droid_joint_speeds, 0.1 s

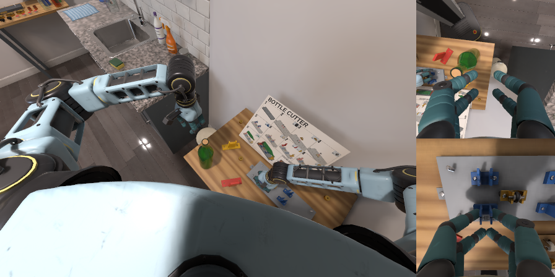R joints 61 48 -125 102 46 -45 -154, 290 -235 47, 0 -1 -100, -59 -81 1, 14, tips 19 -15 131, 19 16 131, -19 9 128, -19 -6 128. L joints 64 47 -70 124 -105 100 133, 377 138 354, 1 0 -100, 51 86 1, 26, tips 18 21 131, 19 -21 131, -19 -21 131, -19 20 131. Torso joints 944. Base. Camera 115 13 804, 44 10 -90, 22 -98 0

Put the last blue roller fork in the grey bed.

[-0.01, 0.00, 0.00, -0.01, 0.00, 0.01, 0.00, 1.00, 0.000, 0.000, 0.000, 0.000, 0.000, 0.000, 0.000, 0.000, 0.000, 0.000, 0.000, 0.000, 0.00, 0.00, 0.00, 0.00, 0.00, 0.00, 0.00, 0.77, 0.000, 0.000, 0.000, 0.000, 0.000, 0.000, 0.000, 0.000, 0.000, 0.000, 0.000, 0.000, 0.000, 0.000, 0.000, 0.00]
